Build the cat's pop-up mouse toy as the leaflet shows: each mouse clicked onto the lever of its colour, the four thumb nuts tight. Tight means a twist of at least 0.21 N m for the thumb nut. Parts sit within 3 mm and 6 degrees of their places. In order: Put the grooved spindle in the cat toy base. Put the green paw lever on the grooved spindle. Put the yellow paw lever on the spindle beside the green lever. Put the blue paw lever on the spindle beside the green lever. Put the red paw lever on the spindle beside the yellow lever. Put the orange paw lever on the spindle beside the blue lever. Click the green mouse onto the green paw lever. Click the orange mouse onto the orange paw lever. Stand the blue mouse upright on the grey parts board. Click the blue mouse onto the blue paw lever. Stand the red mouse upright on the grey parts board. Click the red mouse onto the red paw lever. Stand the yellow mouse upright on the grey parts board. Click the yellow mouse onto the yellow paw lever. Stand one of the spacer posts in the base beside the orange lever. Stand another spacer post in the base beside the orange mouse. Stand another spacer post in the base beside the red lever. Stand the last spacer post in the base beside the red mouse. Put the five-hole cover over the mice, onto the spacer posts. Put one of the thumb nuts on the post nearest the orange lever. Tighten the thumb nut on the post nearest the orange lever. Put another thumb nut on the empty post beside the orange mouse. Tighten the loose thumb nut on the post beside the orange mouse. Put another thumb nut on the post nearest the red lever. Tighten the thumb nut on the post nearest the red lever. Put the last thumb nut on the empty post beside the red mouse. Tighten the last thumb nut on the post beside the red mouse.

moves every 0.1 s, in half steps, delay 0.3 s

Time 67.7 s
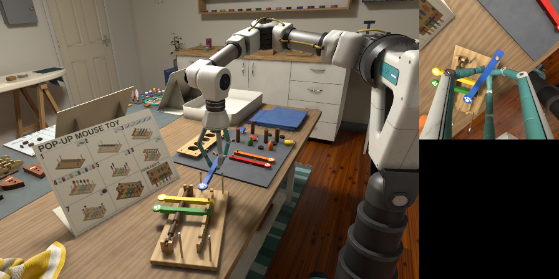C526 R499622443498600503592502461010t500482700i505506698m493505698e548525512

R440516365498612508500e438514373
R440522367498610508500e446518369
R446532381498598508500
R461546413498572506500
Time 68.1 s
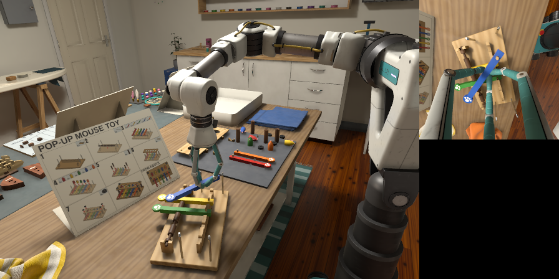C526 R489624421498600503550504414010t500482700i505506698m493505698e534527492

R477550448498544504500
R492536478
R498516492
hold
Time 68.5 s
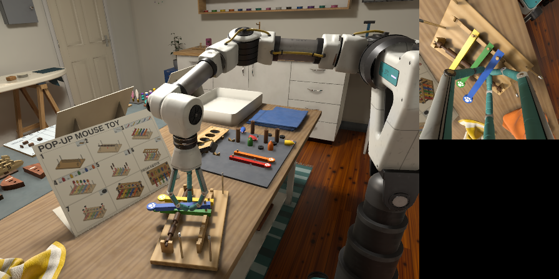C526 R480630402497600505496505400010t500482700i505506698m493505698e526531471

hold
R502498498500500502500t500518494m500490498
hold
hold
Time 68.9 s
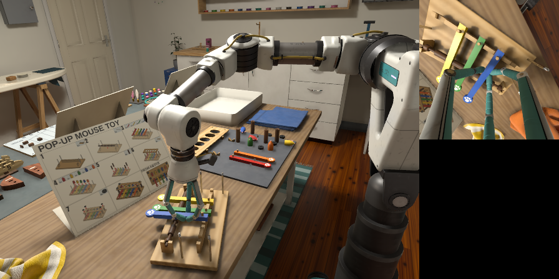C526 R478634399496600504487504401010t500482700i505506698m493505698e525534469

hold
R502502496
R502506492504498502500
R502510492
R502512492
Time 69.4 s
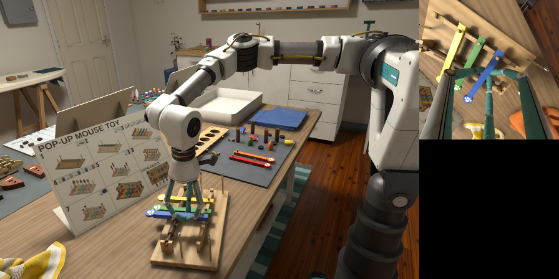C526 R478634399496600504487504401010t500482700i505506698m493505698e525534469

R502512496
R502514498
R500514498
R500514498
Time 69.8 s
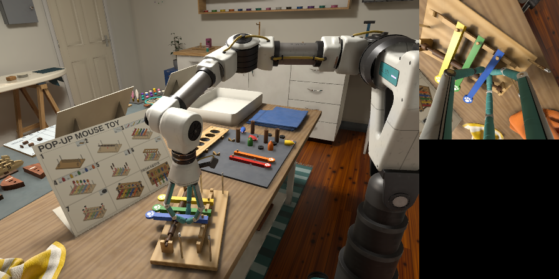C526 R478636398495600506488505401010t500482700i505506698m493505698e525534467

R502512498
R502512498
R502512498
hold
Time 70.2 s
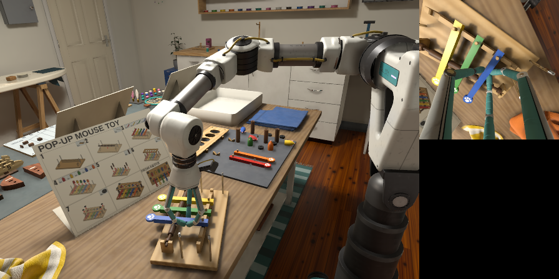C526 R478639398495600506488505401010t500482700i505506698m493505698e524536466

hold
R502498498
hold
hold
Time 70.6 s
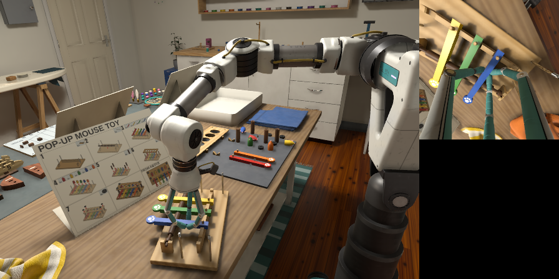C526 R478641398495600506488505401010t500482700i505506698m493505698e524537466

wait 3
Rt500514496i499494499m501494499
Rt500505499i500497500m500497500
Rt500499500i501500500m499500500
Rt500499500
Rt500498500i502500500m498501500
Rt500498500i503501500m497501500
Rt500495499i508504500m492503500
Rt500497500i511504501m492504501
Rt500500499m493503501
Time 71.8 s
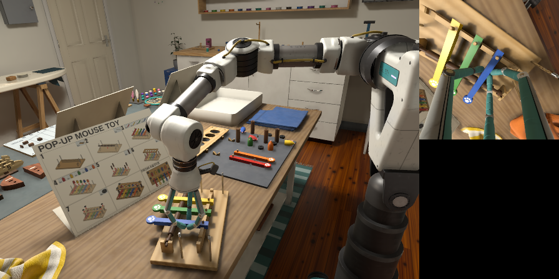C526 R478641398495600506488505401014t500479700i506507698m492507698e524537466

Rt500503500i505501501
R500494498
R500474498
R502446500
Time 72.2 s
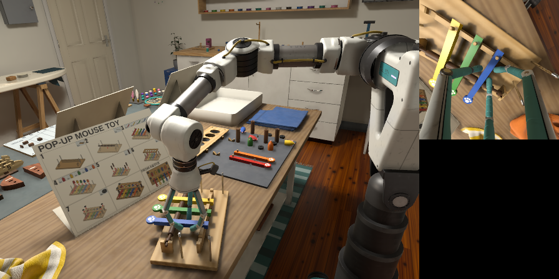C526 R478641398495600506488505401029t500476700i516511699m483510699e524537466

R506410508
R514386522500502500500t500499500i502500501m498501501
R527390552500506500500
R543412587500510498500i501500500
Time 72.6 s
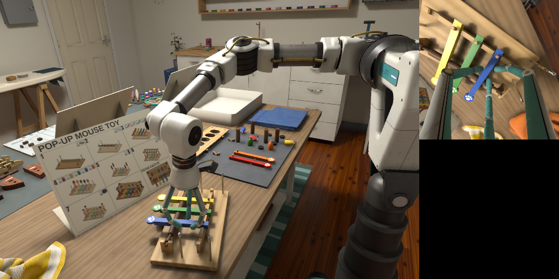C526 R478637398495600506488505401030t500478700i518511699m482511699e525535467

R556452615498514498500
R562482631498514498500
R566504635498514496500
R566512635498512496500
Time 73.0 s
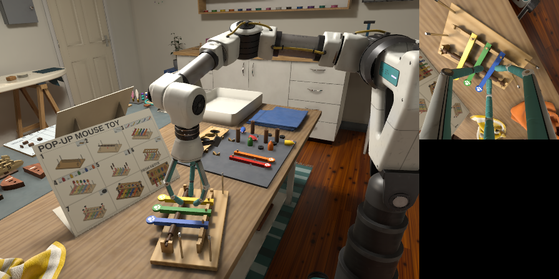C526 R481621406495600506485505401032t500477700i520511700m480512700e528525477

R566514635498512496500e580502623
R566516637498514498500e588500617
R566516637498516498500
R566516637498518498500
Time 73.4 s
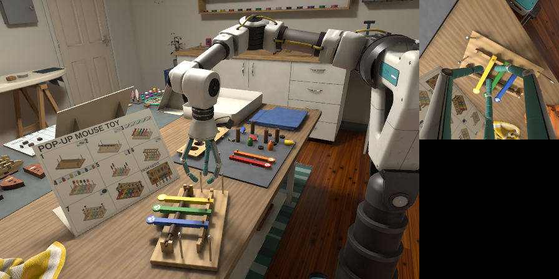C526 R492619428496600504478503403032t500477700i519511699m480512700e538522499

R566516635498520496500
R566516635500518496500
R566514635500518496500
R566514637500516498500e627520578
